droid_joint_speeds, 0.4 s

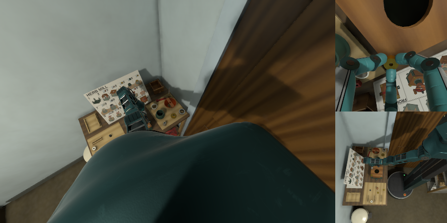R joints 4 39 42 -23 -111 -36, 524 -71 908, 5 -2 -100, 87 50 4, 18, tips 0 -17 151, 14 8 151, -16 9 152. Torso joints 828. Base. Camera 84 -33 1702, 38 -25 -89, -55 -84 0

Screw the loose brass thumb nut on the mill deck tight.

[0.27, 0.11, -0.21, 1.16, -0.08, 1.78, 0.98, 0.000, 0.000, 0.000, 0.000, 0.000, 0.000, 0.000, 0.000, 0.000, 0.000, 0.000, 0.000, 0.000]
